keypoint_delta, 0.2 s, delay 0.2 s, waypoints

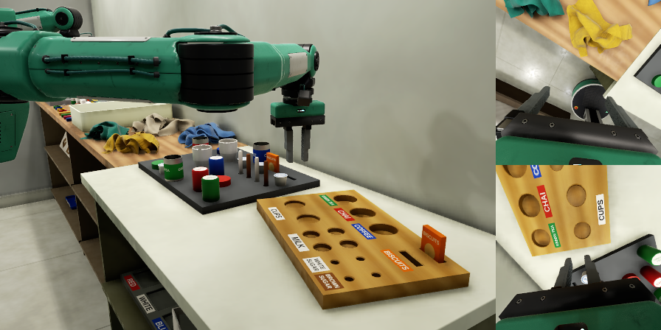R 105 257 948, 0 100 1, -98 0 -21, 25. L -564 137 1442, 0 100 0, 79 0 -62, 110. Base. Camera 378, -1 28 96, 100 2 0

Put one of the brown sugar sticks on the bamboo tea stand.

R436509598494501500503500501 L499500500501500501501501501 B500500500
